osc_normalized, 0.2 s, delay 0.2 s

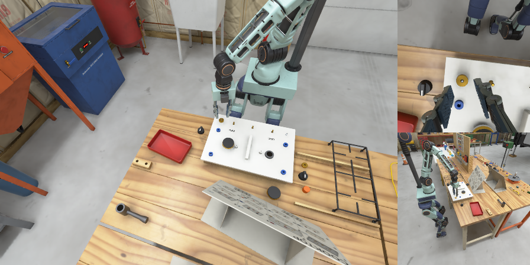R 336 -164 985, 0 1 -100, -38 92 1, 40. Base. Camera 934 -41 1717, -52 -22 -82, -31 95 -6

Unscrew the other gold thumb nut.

[-0.004, -0.008, -0.105, 0.000, 0.000, 0.000, 0.41, 0.000, 0.000, 0.000]
